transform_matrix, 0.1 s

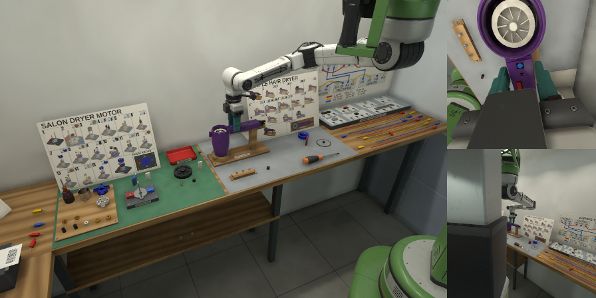R 877 69 163, 0 0 -100, 82 -57 0, 45. Base. Camera 290 1051 793, 46 -70 -55, -84 -53 -3
matrix: 0.569 0.822 -0.003 0.877 0.822 -0.569 0.000 0.069 -0.001 -0.003 -1.000 0.163; gripper: 0.045
base: 0.000 0.000 0.000

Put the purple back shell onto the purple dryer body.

matrix: 0.570 0.822 0.000 0.877 0.822 -0.570 0.000 0.069 0.000 0.000 -1.000 0.163; gripper: 0.055
